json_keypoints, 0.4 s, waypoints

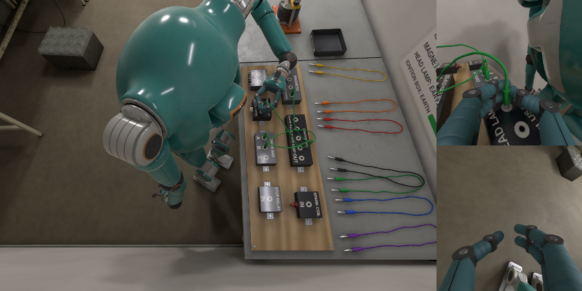R -129 -316 359, -67 8 -74, -38 82 43, 17, tips 0 -18 145, 12 16 146, -12 16 146. L 214 145 858, -1 -99 -13, -100 2 -5, 0, tips 0 6 142, 12 -6 145, -12 -11 146. Base. Camera 314 -301 1580, -22 29 -93, 87 50 -5
{"right": {"points": [-49.1, -324.6, 448.4, -122.2, -330.6, 351.6, -136.2, -300.5, 367.3], "thumb": [0.0, -17.6, 145.4], "index": [11.5, 16.2, 146.5], "middle": [-11.5, 16.2, 146.5]}, "left": {"points": [215.5, 263.8, 872.8, 204.3, 144.9, 857.2, 224.3, 144.6, 858.3], "thumb": [0.0, 5.6, 142.2], "index": [11.5, -5.7, 145.0], "middle": [-11.5, -10.7, 146.3]}, "base": [0.0, 0.0, 0.000]}

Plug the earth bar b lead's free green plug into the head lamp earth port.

{"right": {"points": [-48.1, -323.9, 448.8, -121.1, -330.1, 352.0, -135.1, -299.9, 367.6], "thumb": [0.0, -17.5, 145.4], "index": [11.5, 16.0, 147.0], "middle": [-11.5, 16.0, 147.0]}, "left": {"points": [216.6, 272.0, 864.2, 206.2, 153.4, 846.2, 226.4, 153.2, 847.0], "thumb": [0.0, -19.3, 126.1], "index": [11.5, 15.5, 133.3], "middle": [-11.5, 14.5, 133.4]}, "base": [0.0, 0.2, 0.000]}
